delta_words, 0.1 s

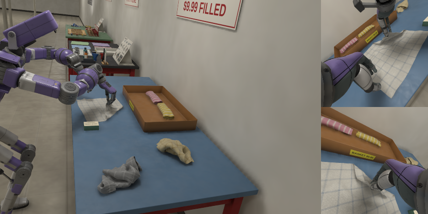R -257 621 1538, -5 100 6, 99 5 -16, 0, tips 13 41 126, 18 50 125, 4 51 127, -12 47 121. L -454 613 1678, -8 99 -9, -100 -8 -1, 35, tips 15 -22 124, 21 -71 126, 4 -71 125, -13 -72 122. Base. Camera 694, 5 37 93, 99 -12 0

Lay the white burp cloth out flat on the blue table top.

R right 13 up 5 near 6 cw 1 tipright 1t505523491i501487494m500492497r500501501 L open 1t500500500i500500500m500500500r500500500 B500500500
